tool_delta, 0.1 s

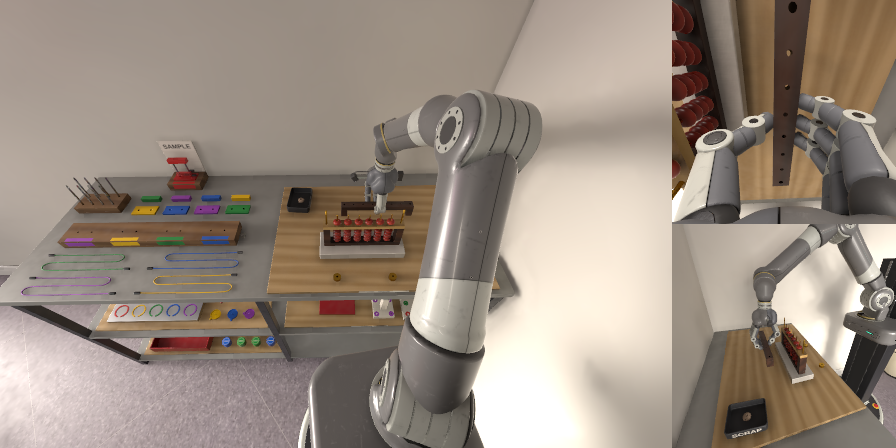R 148 668 669, 0 100 6, -2 -6 100, 24, tips 0 -24 174, 30 23 177, 0 23 177, -30 23 177. Base. Camera 774, 0 76 65, 100 0 0

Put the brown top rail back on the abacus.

R503496450500500500486t500523489i500485495m500485495r500485495 B500500500
